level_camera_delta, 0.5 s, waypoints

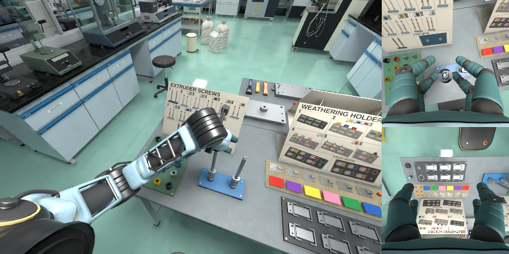R 501 255 72, 0 100 0, -95 0 32, 112, tips 19 -66 131, 19 66 131, -19 66 131, -19 -66 131. L 95 415 335, 28 81 51, 87 0 -49, 37, tips 19 27 131, 19 -26 131, -19 -21 133, -19 21 133. Base. Head 19 46. Camera 687, 0 72 70, 100 0 0

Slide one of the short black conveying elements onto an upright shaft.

R500500500 L497595497528499485501t500500500i500499500m500510498r500490498 B500500500
